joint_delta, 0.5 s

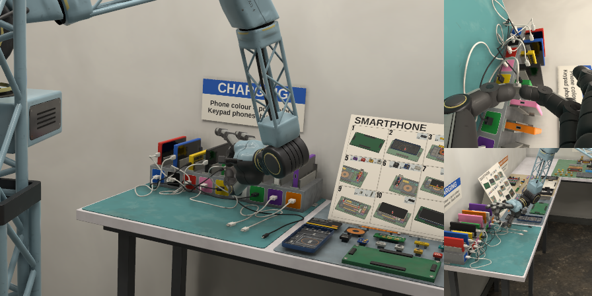R joints 55 67 2 94 -96 -71 32, 676 -389 115, 78 55 -32, 36 3 93, 4, tips 0 -16 159, 30 95 176, 0 12 161, -30 94 176. Torso joints 644. Camera -938 -542 495, 97 10 -20, 12 -99 5

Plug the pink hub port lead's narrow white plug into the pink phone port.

R508655537259437310512496t500514491i500500500m500479486r500501500 T501
